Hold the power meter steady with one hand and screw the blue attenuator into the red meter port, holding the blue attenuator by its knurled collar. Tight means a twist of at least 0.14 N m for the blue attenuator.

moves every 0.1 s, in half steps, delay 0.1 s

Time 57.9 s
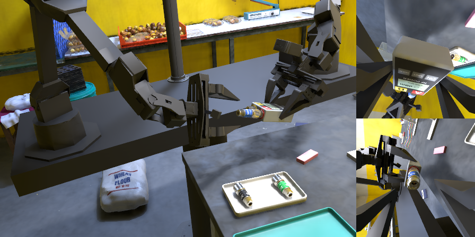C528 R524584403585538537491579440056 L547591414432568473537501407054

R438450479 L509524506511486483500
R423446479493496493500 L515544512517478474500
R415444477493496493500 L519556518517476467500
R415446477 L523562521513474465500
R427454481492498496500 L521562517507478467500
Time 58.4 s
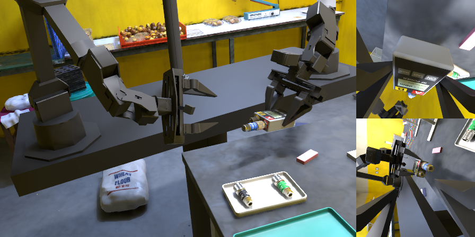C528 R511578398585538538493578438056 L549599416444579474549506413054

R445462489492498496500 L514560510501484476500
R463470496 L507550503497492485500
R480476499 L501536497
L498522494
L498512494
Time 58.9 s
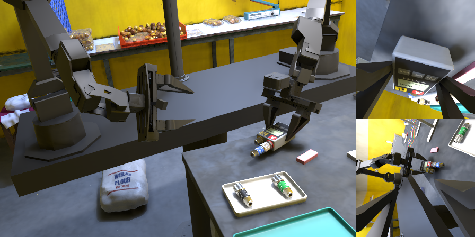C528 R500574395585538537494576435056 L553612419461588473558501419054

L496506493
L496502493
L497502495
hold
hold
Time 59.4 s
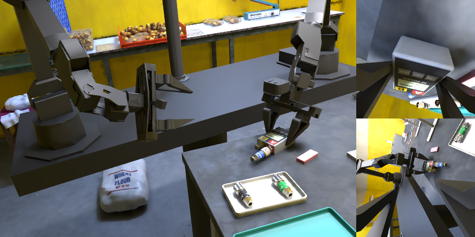C528 R500574395585538537494576435056 L553614419460587472559501419054

L494480492497500502500
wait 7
L494482492495500503512
hold
hold
L500464493497498502500
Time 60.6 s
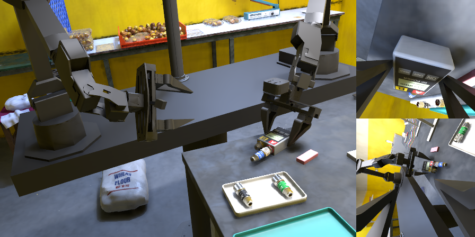C528 R500574395585538537494576435056 L552614419460587472558501419066

L506436494
L515402504495498503500
L524368515
L534364530
L538380539
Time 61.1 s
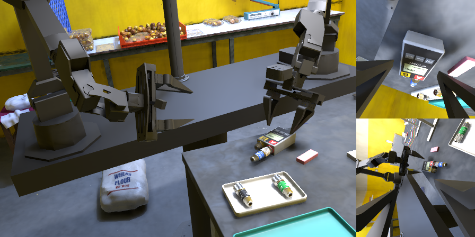C528 R500574395585538537494576435056 L555604421460587472559501419066

L535404539494500502500
L528424532
L519444521
hold
hold
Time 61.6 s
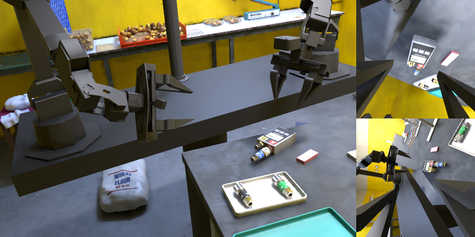C528 R500574395585538537494576435056 L561592428460587472559500419066

hold
hold
hold
hold
hold
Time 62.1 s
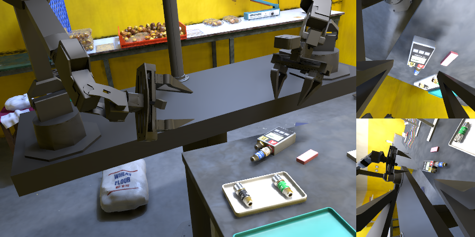C528 R500574395585538537494576435056 L561591428461587472559500419066

hold
hold
hold
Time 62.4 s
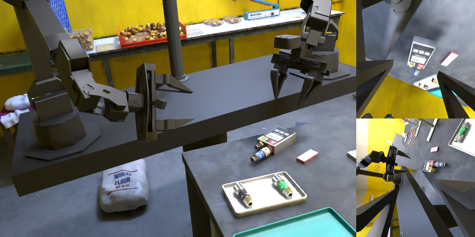C528 R500574395585538537494576435056 L561591428461587472559500419066

hold
hold
hold
hold
hold
hold
hold
hold
hold
hold
hold
hold
hold
hold
hold
hold
hold
hold
hold
hold
hold
hold
hold
hold
hold
hold
hold
hold
hold
hold
hold
hold
hold
hold
hold
hold
R499482498
hold
hold
hold
hold
hold
hold
hold
hold
hold
hold
hold
hold
hold
hold
hold
hold
hold
L499474496
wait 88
done
